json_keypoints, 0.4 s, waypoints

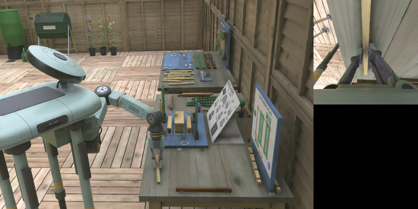R 511 -182 26, -17 -18 -97, 72 -69 0, 14. Base. Camera -473 -1183 962, 65 65 -39, 69 -72 -4
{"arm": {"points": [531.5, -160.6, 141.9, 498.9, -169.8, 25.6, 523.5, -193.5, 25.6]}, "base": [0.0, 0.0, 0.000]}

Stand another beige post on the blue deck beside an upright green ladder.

{"arm": {"points": [537.6, -163.8, 179.4, 513.3, -174.7, 62.0, 527.7, -188.6, 62.0]}, "base": [0.1, 0.2, 0.000]}
